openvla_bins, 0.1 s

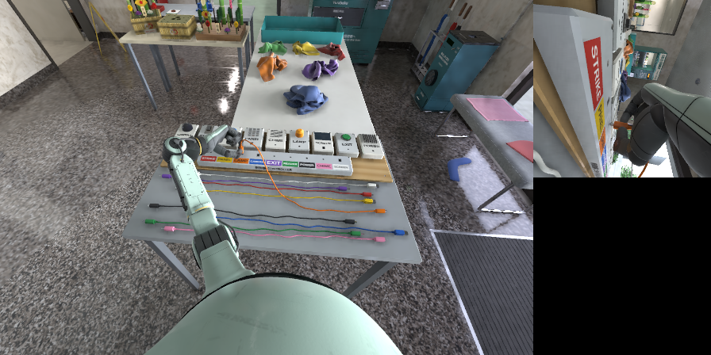R -89 -112 876, 87 31 38, 8 -86 51, 1, tips 21 41 129, 24 68 131, 8 54 76, -14 52 67. Base. Camera 678, 0 -63 -77

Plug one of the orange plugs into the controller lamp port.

128 129 129 128 128 128 0 128 126 130 128 130 130 128 128 128 128 128 128 128 128 128
